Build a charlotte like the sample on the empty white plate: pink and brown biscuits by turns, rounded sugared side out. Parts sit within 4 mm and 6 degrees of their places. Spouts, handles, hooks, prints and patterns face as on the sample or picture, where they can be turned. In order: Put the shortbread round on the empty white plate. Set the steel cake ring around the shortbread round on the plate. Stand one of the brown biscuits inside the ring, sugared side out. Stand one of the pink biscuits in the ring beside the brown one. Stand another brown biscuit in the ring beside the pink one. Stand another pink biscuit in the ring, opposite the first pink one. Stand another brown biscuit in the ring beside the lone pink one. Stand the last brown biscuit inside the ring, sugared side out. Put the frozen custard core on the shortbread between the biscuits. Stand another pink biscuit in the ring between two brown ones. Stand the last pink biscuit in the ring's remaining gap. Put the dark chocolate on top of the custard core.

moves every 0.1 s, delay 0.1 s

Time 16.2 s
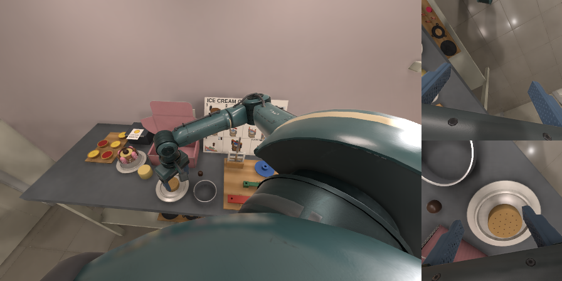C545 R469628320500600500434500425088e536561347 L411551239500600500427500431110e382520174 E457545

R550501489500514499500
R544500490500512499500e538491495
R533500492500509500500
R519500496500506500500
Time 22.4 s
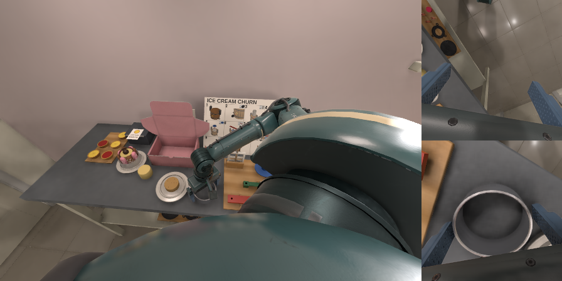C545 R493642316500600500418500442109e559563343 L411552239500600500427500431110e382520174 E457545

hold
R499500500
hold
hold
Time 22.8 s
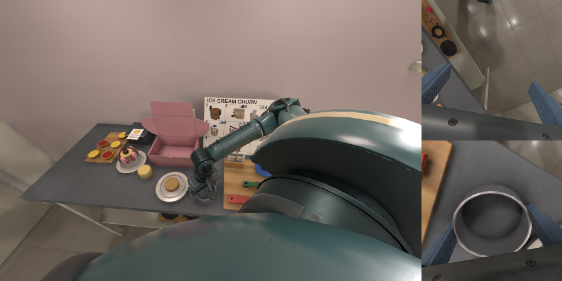C545 R493642316500600500418500442093e559563343 L411552239500600500427500431110e382520174 E457545

hold
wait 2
R500493500
R499485500
R495474501500503500500
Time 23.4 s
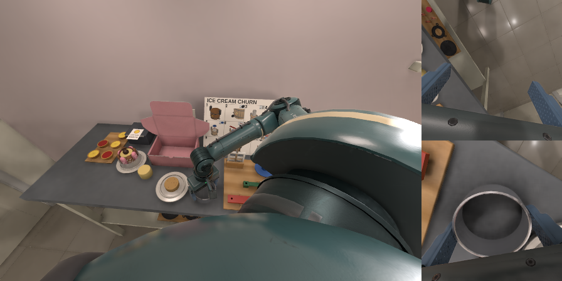C545 R493640316500600500418500442093e559563343 L411552239500600500427500431110e382520174 E457545

R487467502500508501500
R473474505500515500500
R460487507500522500500
R451496509500527500500e456509505
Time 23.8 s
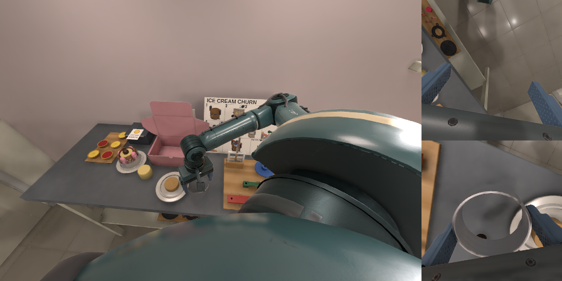C545 R484629318500600500410500457093e555560345 L411551239500600500427500431110e381520174 E457545

R448499510500529501500e454508502
R451499509500528501500
R459499507500523501500
R473500504500515501500
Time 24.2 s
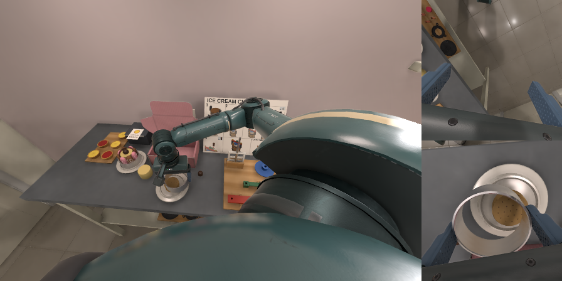C545 R463628322500600500400500498093e536564346 L411551239500600500427500431110e382520174 E457545

R487500502500508500500
R496500501
hold
hold
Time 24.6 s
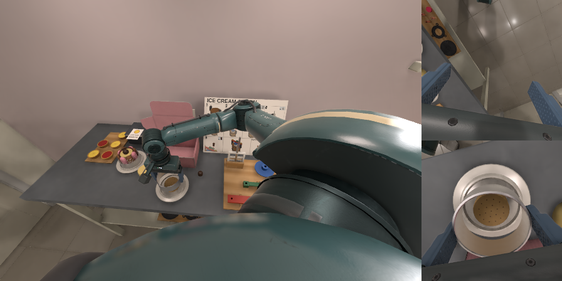C545 R458628323500600499400500509093e529566345 L411552239500600500427500431110e382520174 E457545

R501504500
R501509500
R501514501501500500500
R500517501
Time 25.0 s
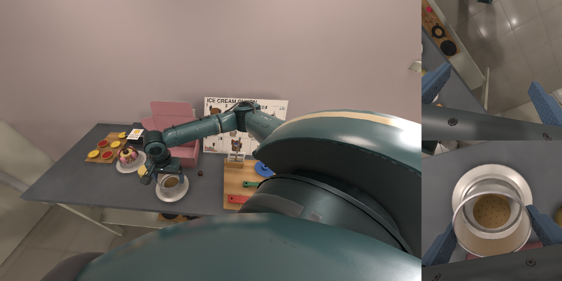C545 R458631323500600500400500508093e529567344 L411552239500600500427500431110e382520174 E457545

R500517500
R501515500
R500509500
R500505500
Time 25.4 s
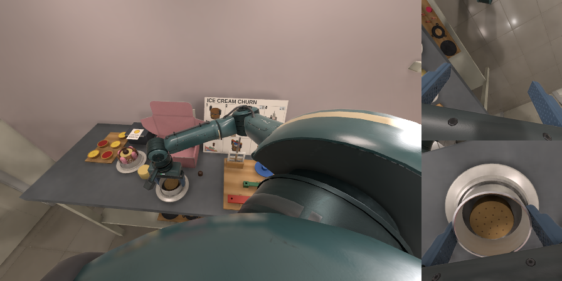C545 R458638323500600500400500508093e529570343 L411552239500600500427500431110e382520174 E457545

hold
hold
R500500500500500501511
hold
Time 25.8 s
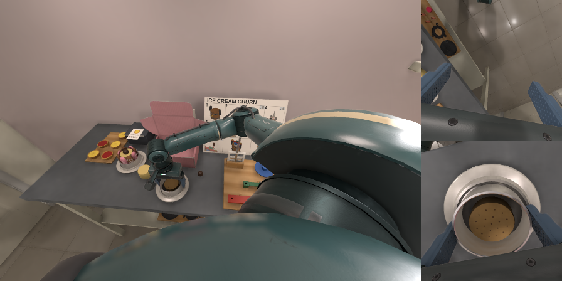C545 R458639323500600500400500508093e529570343 L411552239500600500427500431110e382520174 E457545

R500501500500500500500
hold
R500499500
R500496500
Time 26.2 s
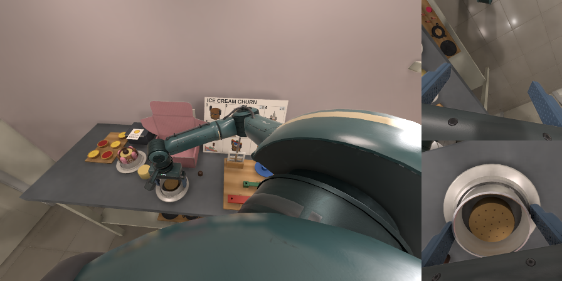C545 R458639323500600500400500508104e529571343 L411552239500600500427500431110e382520174 E457545

R500490500
R500477500
R500462500e501483507
R502450501500499500500e502476509
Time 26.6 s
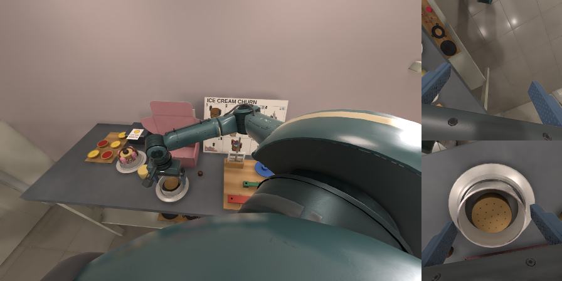C545 R458631323500600500400500508104e529569344 L411552239500600500427500431110e382520174 E457545

R506443502500498500500e505474509
R516441506500494500500e515472509
R528440511499489500500
R539441516499484499500
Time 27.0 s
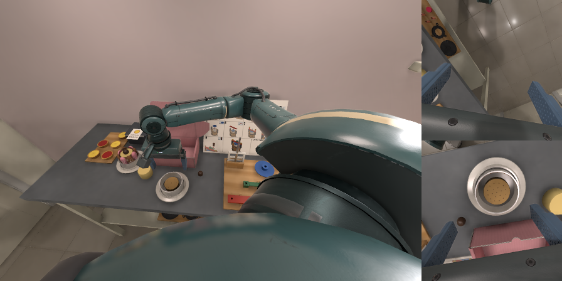C545 R463606325499600500400499501104e533557348 L411552239500600500427500431110e382520174 E457545

R547442519500481499500
R550446520500480499500
R551452520499480499500
R552467520499480499500
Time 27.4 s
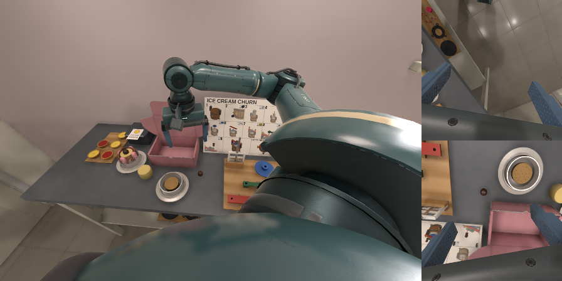C545 R483582333499600501404500473104e552545348 L411552239500600500427500431110e382520174 E457545

R552483520500480500500
R551493520500480500500
R551498520500479499500
R550500521500480499500
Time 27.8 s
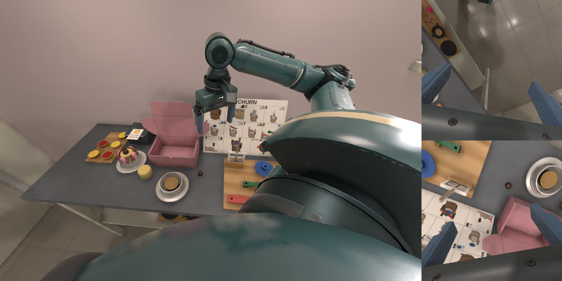C545 R506575342499600500416499445104e576540340 L411552239500600500427500431110e382520174 E457545

R551501521500480499500
R552501520500480499500
R551500520500479500500e532494466
R551500520500479500500
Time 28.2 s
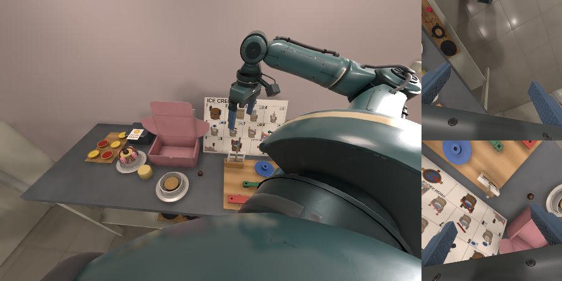C545 R528575351499600500436500423104e595536325 L411552239500600500427500431110e382520174 E457545

R550500520500480499500
R550501519500480499500
R550501520500479500500
R551500520500479500500
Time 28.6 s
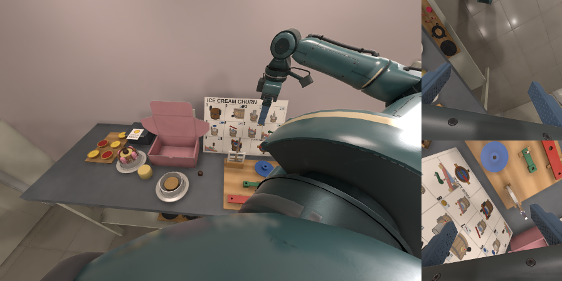C545 R550575360499600500463499407104e605534311 L411551239500600500427500431110e382520174 E457545

R551500520500479499500e507500486
R550500519501480499500e505503490
R550500520501480500500
R550500520500479500500
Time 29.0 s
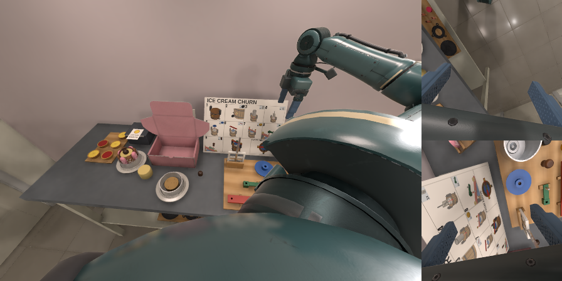C545 R573575368499600500493500400104e608534304 L411552239500600500427500431110e382520174 E457545

R549501519500480499500
R543500517500482499500
R536500515500485500500
R523500510501490500500
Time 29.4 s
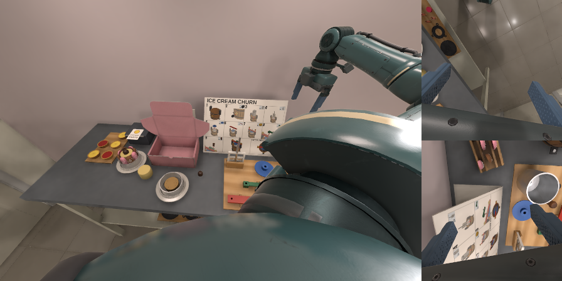C545 R593575376499600499521499402104e608533304 L411552239500600500427500431110e382520174 E457545

R511500505501494499500
R503500502
R500500501
hold
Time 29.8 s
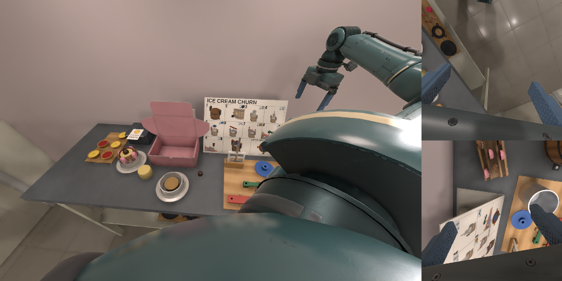C545 R598575379500600500529500404104e608533305 L411552239500600500427500431110e382520174 E457545

hold
B497498500
B490492500
B481484500
B472477500
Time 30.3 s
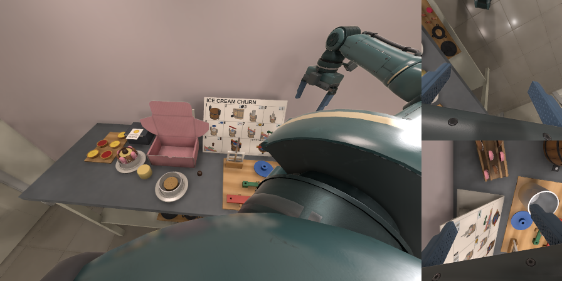C545 R598575379500600500528500404104e609533305 L411552239501600500427500431110e383520174 E457545

B466472500
B465470500
B467472500
B472476500
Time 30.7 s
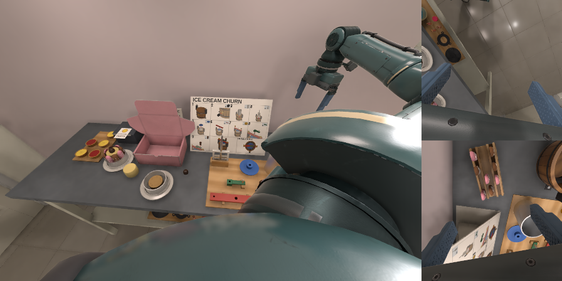C545 R598575379500600500528500404104e607533306 L411552239500600500427500431110e381520174 E457545

B480483500
B489491500
hold
hold
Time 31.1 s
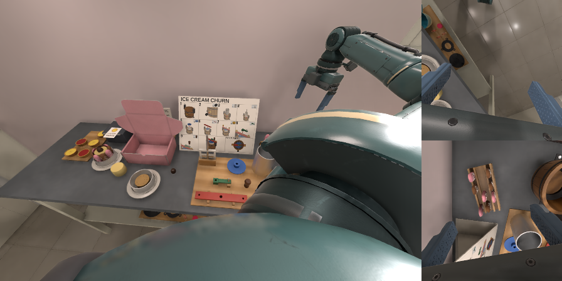C545 R598575379499600500528500404104e607533306 L411551239500600500427500431110e381520174 E457545

hold
hold
hold
hold
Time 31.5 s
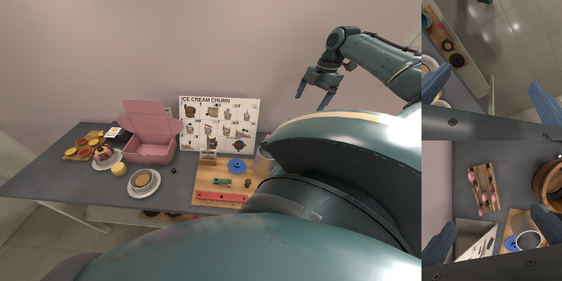C545 R598575379500600500528500404104e608533305 L411552239500600500427500431110e382520174 E457545

hold
R499503500500501500460
R499508501500502500460
R499519501500501500460
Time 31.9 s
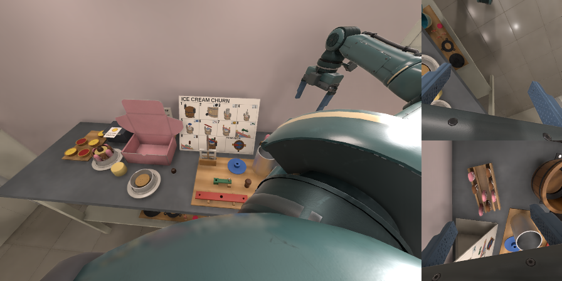C545 R598576379500600500528500404099e608533305 L411552239500600500427500431110e382520174 E457545

R500532501500500500460
R501542500500500500460
R500549500500500500460
R500551500500500500460
